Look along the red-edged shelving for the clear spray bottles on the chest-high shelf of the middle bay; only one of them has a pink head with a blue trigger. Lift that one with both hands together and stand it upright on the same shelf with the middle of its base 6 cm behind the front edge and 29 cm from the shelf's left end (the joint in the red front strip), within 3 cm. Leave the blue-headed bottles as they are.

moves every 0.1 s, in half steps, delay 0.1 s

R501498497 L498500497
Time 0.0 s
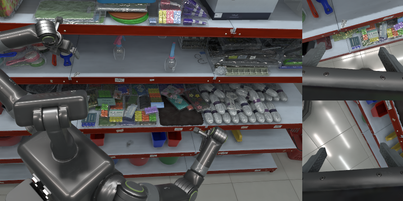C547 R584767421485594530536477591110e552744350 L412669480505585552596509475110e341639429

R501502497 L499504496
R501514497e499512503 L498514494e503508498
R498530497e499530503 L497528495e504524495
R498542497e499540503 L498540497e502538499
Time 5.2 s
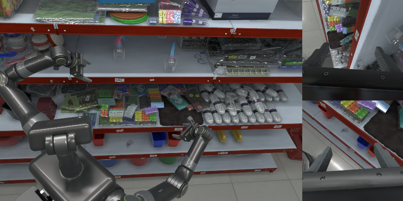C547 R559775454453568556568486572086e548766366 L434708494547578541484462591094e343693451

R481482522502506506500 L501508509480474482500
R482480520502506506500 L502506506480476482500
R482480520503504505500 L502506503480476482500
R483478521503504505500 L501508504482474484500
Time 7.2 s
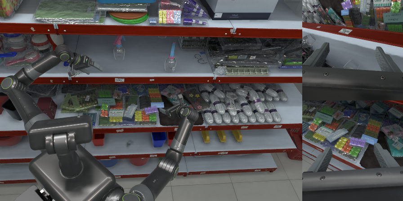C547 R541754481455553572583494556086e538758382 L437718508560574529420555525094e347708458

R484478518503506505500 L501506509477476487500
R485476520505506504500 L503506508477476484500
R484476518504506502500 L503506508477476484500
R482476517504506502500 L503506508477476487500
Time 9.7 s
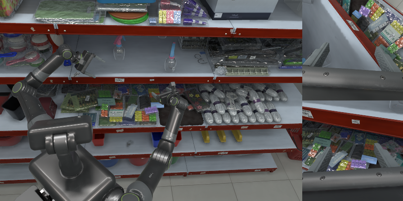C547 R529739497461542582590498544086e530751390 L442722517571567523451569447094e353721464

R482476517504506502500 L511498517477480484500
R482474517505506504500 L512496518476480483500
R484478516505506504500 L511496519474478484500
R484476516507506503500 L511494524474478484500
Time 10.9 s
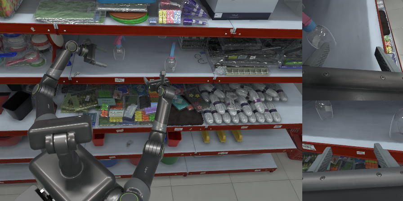C547 R518724511471530591595499531086e520744397 L449718540583550524509532405094e372731473

R480474514508506504500 L504492565475480481500
R482474512507506503500 L503496568477480484500
R483476511507504503500 L505500567480480485500
R486480507507504503500 L504506555481484486500
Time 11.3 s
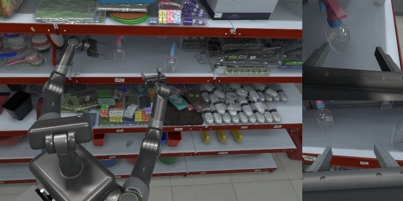C547 R514719515474524593596500527086e517741399 L450717556586543528526511404094e383729477

R488484503507504503500 L503508537487488492500
R493488500 L504504519492492496500
R495492496 L499500506
R498496494
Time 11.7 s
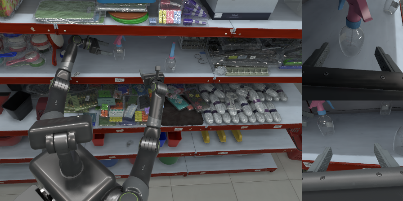C547 R512716517475521595597501525086e515740400 L451719564586540530533499406094e392725480

hold
hold
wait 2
L502496492
R500498493
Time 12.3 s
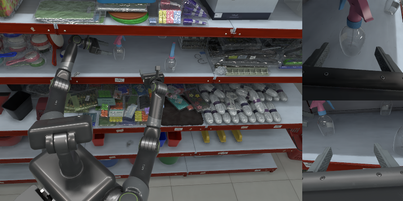C547 R512716517475521595597501525086e515740400 L451719564586541531534500406094e392725480

hold
hold
hold
L508508497
L516522499502498499500
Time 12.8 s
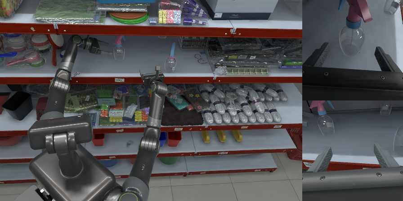C547 R512717517475521595597501525086e515740400 L451719564586541531534500406094e392725480

L523538501502496499500
L525546505501496497500
L528542505501496497500
L528530505502494499500
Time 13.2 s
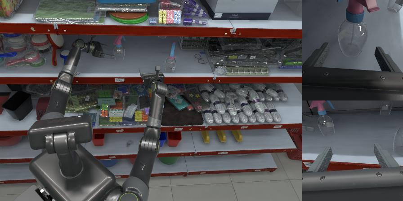C547 R512717517475521595597500525086e515740400 L456727566586539533536500407094e394730479

L529518504502494499500
L531508506502494499500
L532504507
L529504507500496500500
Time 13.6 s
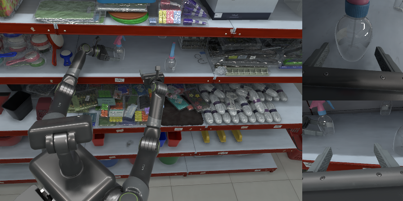C547 R512716517475521595597500525086e515740400 L462732568585538536539500408094e399733479

L521502503500496500500
L513502501502496499500
R498496494
hold
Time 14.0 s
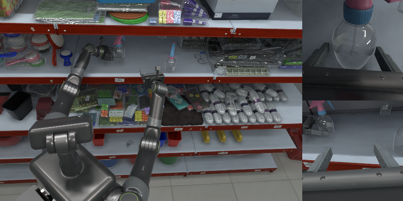C547 R512717517475521595597501525086e515740400 L467734571584538539542500409094e404732480

L500496493
L500496493500500500494
hold
hold
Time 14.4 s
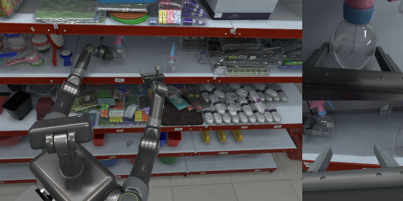C547 R512716517475521595597500525086e515740400 L467734571584538539542500409094e404732480

L500496493
L500496493500500500494
hold
L500498493500500500494
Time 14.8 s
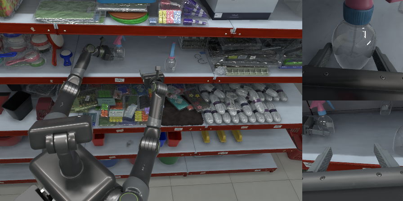C547 R512716517475521595597500525086e515740400 L467734571584538539542500409082e404732480

hold
L500496493500500500494
L500496493
L500496493500500500494
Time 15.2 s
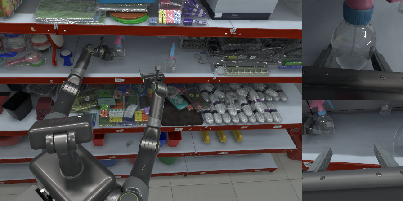C547 R512716517475521595597500525086e515740400 L467734571584538539542500409070e404732480

hold
L500498493500500500494
hold
L498498494500500500494
hold
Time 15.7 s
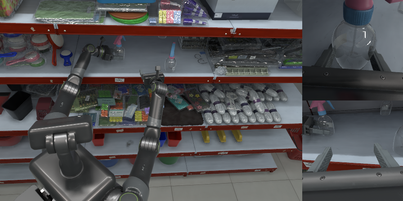C547 R512716517475521595597500525086e515740400 L467734571584538538542500409066e404732480

R499498496
hold
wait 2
L509498482502504499500
L518500466502510499500
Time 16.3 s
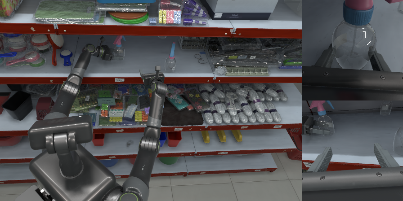C547 R512716517475521595597500525086e515740400 L467734570584538538541500409066e404732480

L531500450500518500500
L541502436500524500500
L547502431500526500500
L550502432500528500500
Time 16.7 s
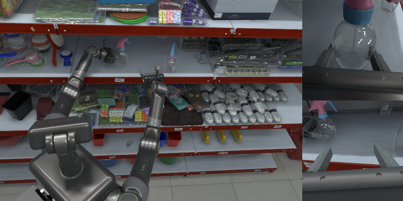C547 R512716517475521595597500525086e515740400 L474734560589537526528501404066e404736479

L553502435500528500500
L554502437498526501500
L554502441498524501500
L558502443500522500500
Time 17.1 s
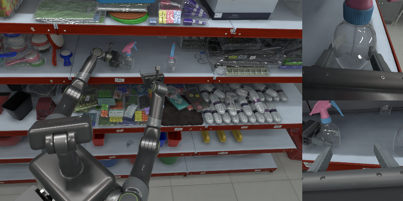C547 R512716517475521595597500525086e515740400 L486734547592537508509500400066e408738478

L560502447500518500500
L561502451500516500500
L566502458500512500500
L566502465498506501500
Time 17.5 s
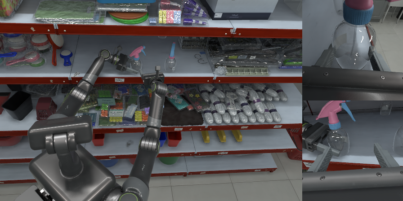C547 R512716517475521595597500525086e515740400 L498734537593537496496501400066e416740477

L548502474
L529502485500502500500
L513502491
hold
